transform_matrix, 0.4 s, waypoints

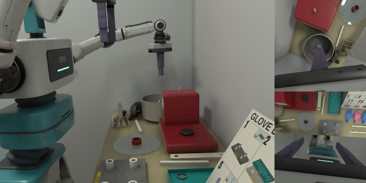R 300 55 1285, 0 0 -100, 0 -100 0, 128. L 477 566 1082, 0 0 -100, -81 -59 0, 0. Base. Camera 476 -790 1281, -10 97 -22, 99 9 -5
right matrix: 1.000 0.000 0.001 0.300 0.000 -1.000 0.002 0.055 0.001 -0.002 -1.000 1.285; gripper: 0.128
left matrix: 0.586 -0.811 -0.001 0.477 -0.811 -0.586 0.002 0.566 -0.002 0.000 -1.000 1.082; gripper: 0.000
base: 0.000 0.000 0.000

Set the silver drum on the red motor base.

right matrix: 1.000 0.000 0.000 0.300 0.000 -1.000 0.002 0.056 0.000 -0.002 -1.000 1.285
left matrix: 0.586 -0.810 -0.001 0.464 -0.810 -0.586 0.002 0.615 -0.002 -0.001 -1.000 0.956; gripper: 0.040
